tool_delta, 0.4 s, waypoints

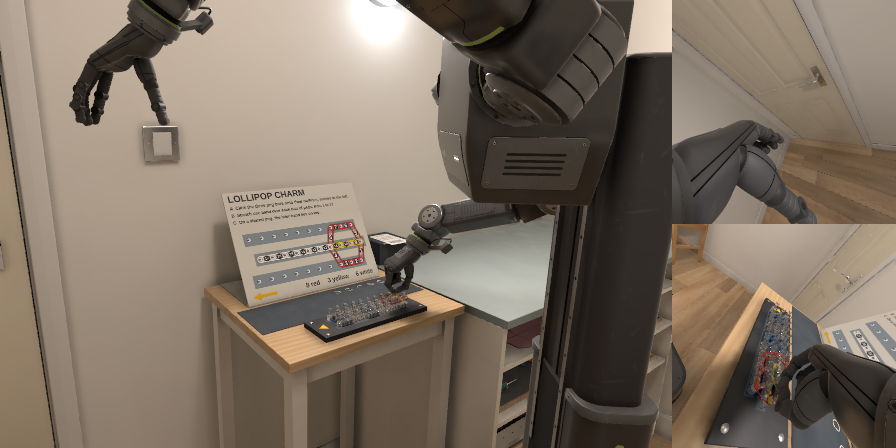R 158 426 1069, 0 100 0, -97 0 -26, 0, tips 13 37 90, 18 43 93, 6 37 53, -9 36 47, -19 35 43. L -282 5 635, 0 100 0, 100 0 -8, 81, tips 13 10 103, 18 -89 104, 3 -89 105, -11 -90 102, -24 -88 86. Base. Camera 466, 0 23 97, 100 -1 0

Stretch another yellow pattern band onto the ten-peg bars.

R501501500500500500501t502506497i500492495m500500501r500500500l501500501 L500500500500500500500 B500500499
